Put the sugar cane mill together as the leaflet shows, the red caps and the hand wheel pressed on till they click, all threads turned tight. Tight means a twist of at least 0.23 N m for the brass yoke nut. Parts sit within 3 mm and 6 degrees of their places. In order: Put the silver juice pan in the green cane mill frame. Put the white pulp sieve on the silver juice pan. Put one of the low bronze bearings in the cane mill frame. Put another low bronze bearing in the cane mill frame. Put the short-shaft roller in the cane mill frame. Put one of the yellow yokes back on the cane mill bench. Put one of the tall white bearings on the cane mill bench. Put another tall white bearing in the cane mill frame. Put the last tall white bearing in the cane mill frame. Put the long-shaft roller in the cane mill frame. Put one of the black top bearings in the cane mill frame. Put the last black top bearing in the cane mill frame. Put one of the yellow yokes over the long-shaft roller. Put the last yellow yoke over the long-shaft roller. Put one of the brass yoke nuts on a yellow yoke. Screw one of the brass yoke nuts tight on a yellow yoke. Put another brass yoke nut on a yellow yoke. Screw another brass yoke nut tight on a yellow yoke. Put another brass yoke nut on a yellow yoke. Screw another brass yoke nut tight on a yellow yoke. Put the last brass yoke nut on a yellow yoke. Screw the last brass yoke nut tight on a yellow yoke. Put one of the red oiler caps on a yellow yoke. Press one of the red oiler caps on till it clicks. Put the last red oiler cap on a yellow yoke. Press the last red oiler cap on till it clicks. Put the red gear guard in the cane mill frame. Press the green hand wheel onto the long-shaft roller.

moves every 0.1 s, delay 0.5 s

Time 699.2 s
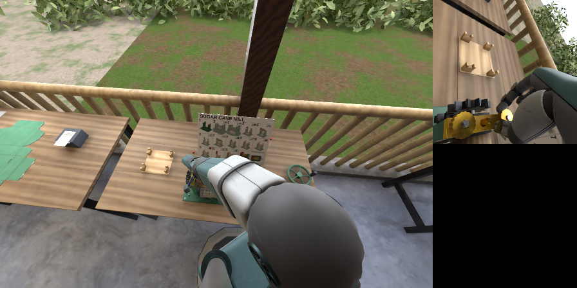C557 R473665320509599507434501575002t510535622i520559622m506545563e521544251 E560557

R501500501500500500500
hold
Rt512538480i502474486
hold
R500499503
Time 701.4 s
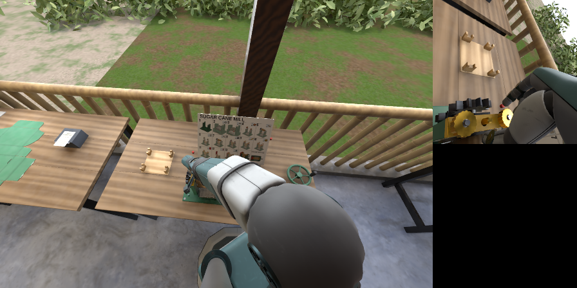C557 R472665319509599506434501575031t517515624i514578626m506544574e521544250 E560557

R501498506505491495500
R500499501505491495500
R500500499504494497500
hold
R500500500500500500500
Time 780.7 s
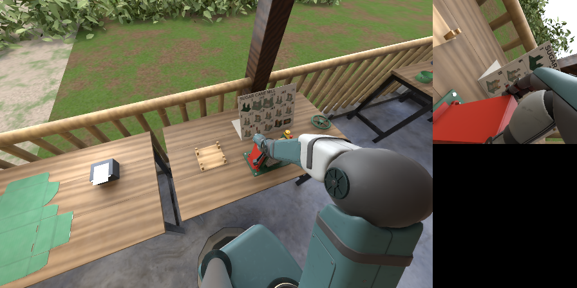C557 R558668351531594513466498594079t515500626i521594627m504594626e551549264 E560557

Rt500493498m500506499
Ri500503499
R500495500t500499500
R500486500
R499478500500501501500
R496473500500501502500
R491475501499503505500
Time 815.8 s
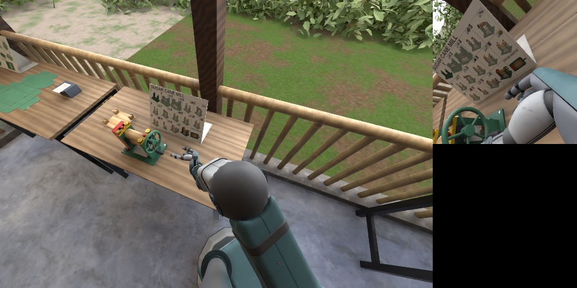C557 R453663342409512539539554574052t516502625i515594626m506543574e510564267 E560557

R498497498506491485500
R498497498506491485500
R497497498505490485500
R497497498505490485500
R497497498505490485500
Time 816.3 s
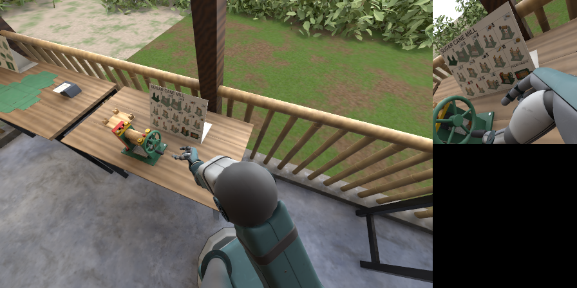C557 R453663341410534528540534585036t516512625i516583626m506543574e512560265 E560557

R497498498506489485500
R497497498506489485500
R497497497505489486500
R497498497505489486500
R497498498505488486500
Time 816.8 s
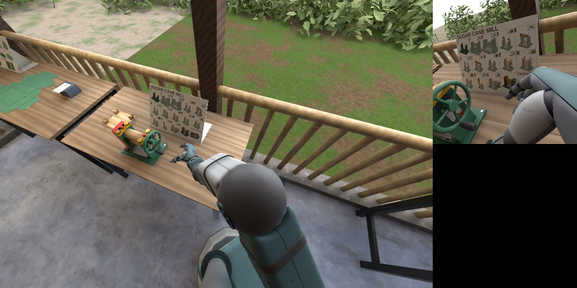C557 R452662339419556518530514594056t515498624i515595625m506543574e513557262 E560557

R497497498505488486500
R497497497505488486500
R497498497505488486500
R497499498505487486500
R497499498505487487500
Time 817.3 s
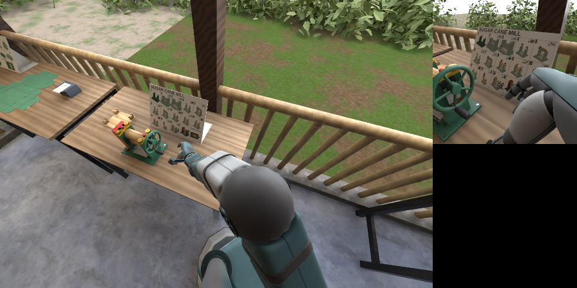C557 R451662338433574510514499599056t515498624i515595625m506543574e514554260 E560557

R497498497505487487500
R496498497505487487500
R496498497505487488500
R497499497504489490500
R498499498503492492500
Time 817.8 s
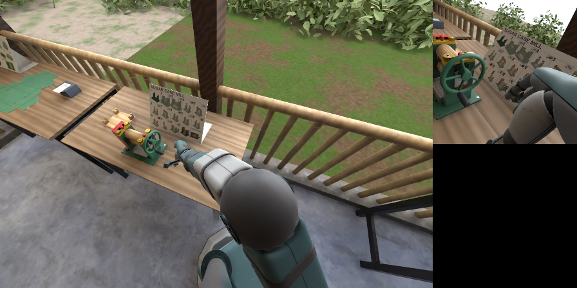C557 R450661337455589505487488598056t515498624i515595625m506543574e514553258 E560557

R499499499502495495500
hold
hold
B499500499
B491500489
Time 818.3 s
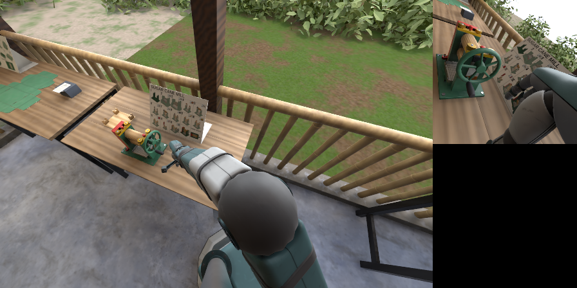C557 R449661335476597505462485591056t515498624i515595625m506543574e513553257 E560557

B477501472
R499500499 B461502455
R499500499 B452502446
B449502443
B454502446
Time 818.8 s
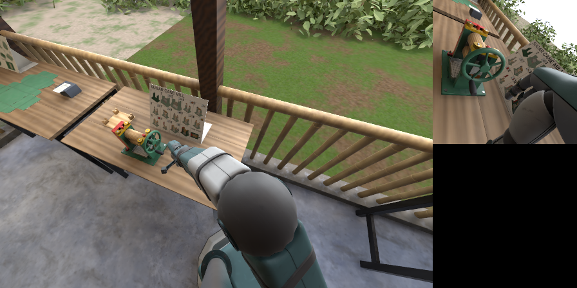C557 R449661335480598506457486589056t515498624i515595625m506543574e513552257 E560557

B464501457
B480501476
R501500500 B491500493
R501500500 B489500500
B477500500
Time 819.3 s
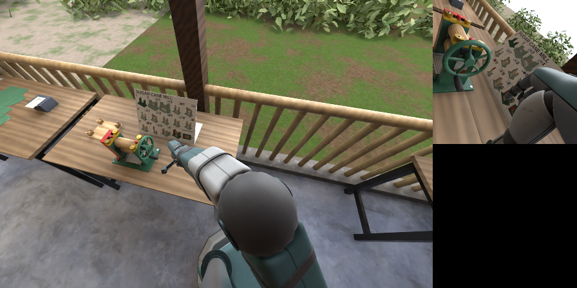C557 R449661335480598506457486589056t515498624i515595625m506543574e513552257 E560557

B463500499
B452500500
B444500500
B439500499
B436500499
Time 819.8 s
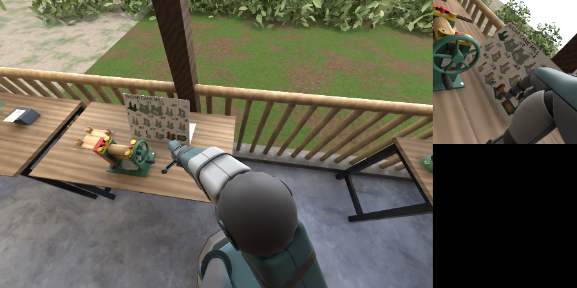C558 R449661335479598506457486589056t515498624i515595625m506543574e512553256 E560557

B436500499
B439500499
B446500499
B455500499
B465500499
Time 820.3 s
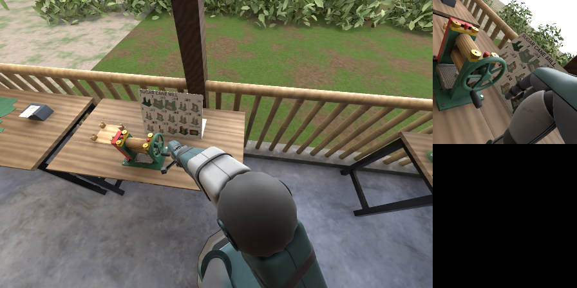C557 R449661335479598506457486589056t515498624i515595625m506543574e513553257 E560557

B477500499
B490500500
hold
hold
hold
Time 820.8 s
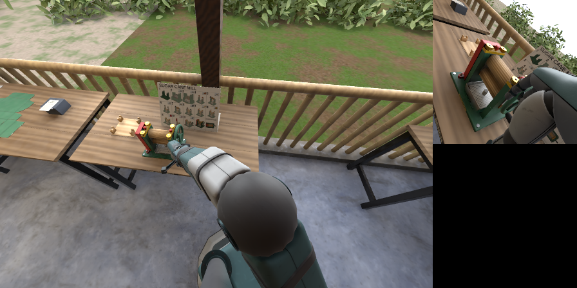C557 R449661335480598506457486589056t515498624i515595625m506543574e513552257 E560557

R498500499500500500500
hold
hold
hold
hold
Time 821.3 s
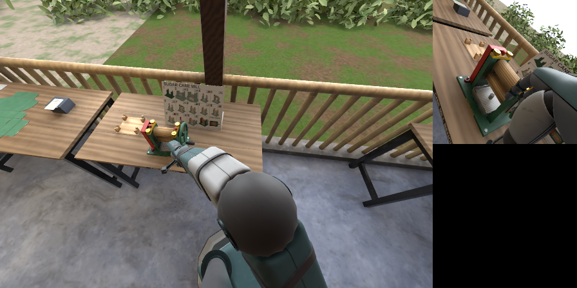C557 R449661335480598506457486589056t515498624i515595625m506543574e513553257 E560557

R494507505
R487516510500499500500
R480525515
R475530519500498500500
R472533520
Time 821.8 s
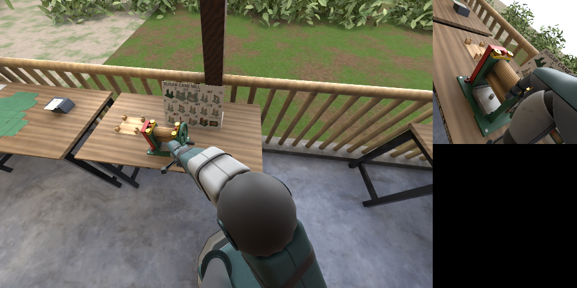C557 R449661335479598506457486589056t515498624i515595625m506543574e513553257 E560557

R471533520500498500500
R472532520501498500500
R474530518
R480523513501499501500
R486515509
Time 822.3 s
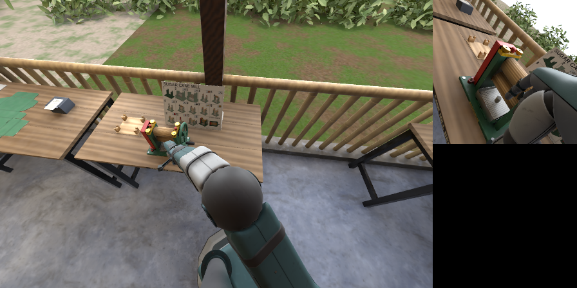C557 R439672342480598505455486588056t515498624i515595625m506543574e506563264 E560557

R493507504
R498502501500500500500
hold
hold
R501507506
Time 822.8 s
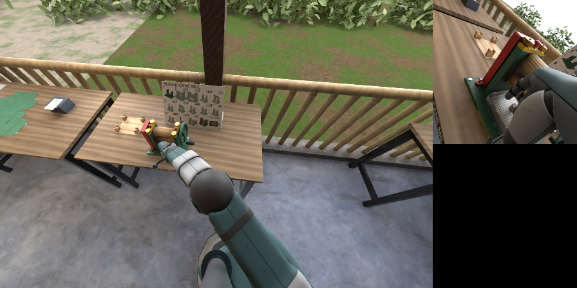C557 R426687351480598504452486587056t515498624i515595625m506543574e498584271 E560557

R502516512500501500500
R502521515500502500500
R502521514
R502519512
R502518510500501501500
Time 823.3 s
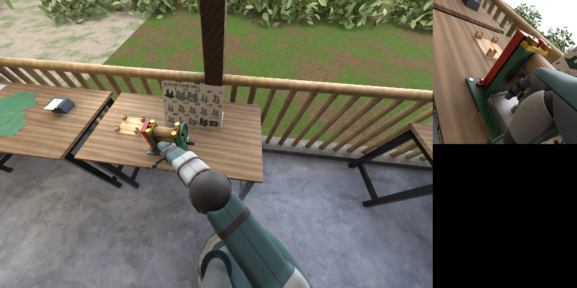C557 R425689352480598504452486587056t515498624i515595625m506543574e497588272 E560557

R502517508500501501500
R502516506
R501511503
R501507501500500500500
R500504500
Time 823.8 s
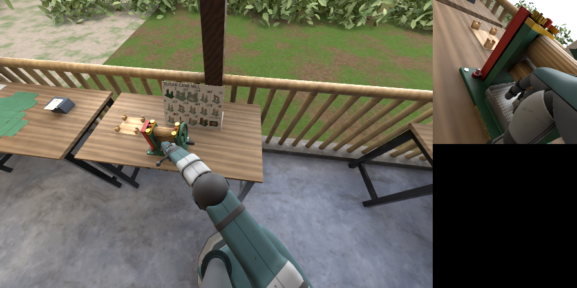C557 R426699360480598505454486588056t515498624i515595625m506543574e496600276 E560557

R500505500
R500504500
R500504500
hold
hold
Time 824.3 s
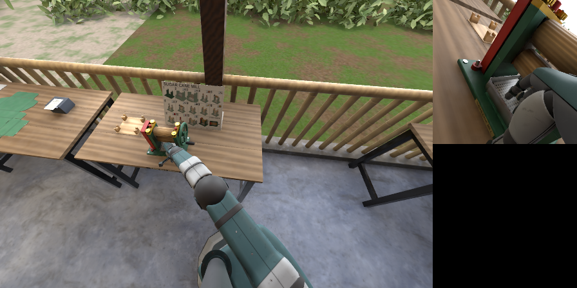C557 R427706362480598505455486588056t515498624i515595625m506543574e497608277 E560557

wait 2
R501501500
hold
R501501501
R501501502
hold
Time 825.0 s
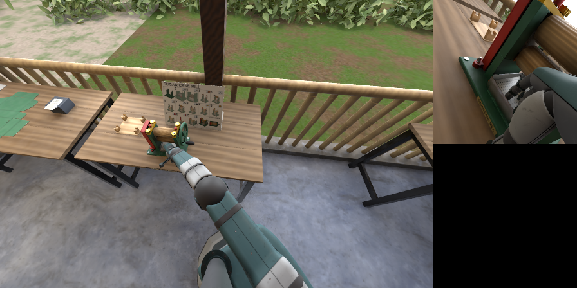C557 R426708362480598505455486588056t515498624i515595625m506543574e497610277 E560557

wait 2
R501497500
R500492499
R500486497
R499481495
R499479492
R498477489500499500500
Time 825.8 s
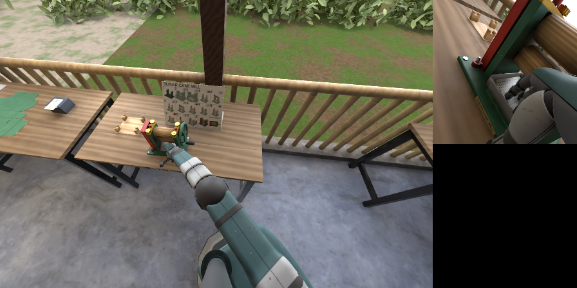C557 R427708362480598506455486588056t515498624i515595625m506543574e497611277 E560557

R497475484500498500500
R497474481500498500500
R498478483500498500500
R499484487
R499492492
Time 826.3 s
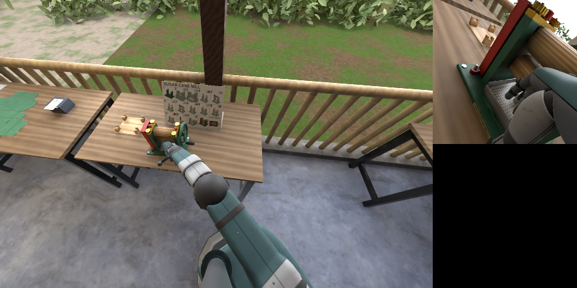C557 R427700360480598505455486588056t515498624i515595625m506543574e497602276 E560557

hold
hold
hold
R501495490500499500500t500494500i500506500
R503489479500498500500t500490499i500511499
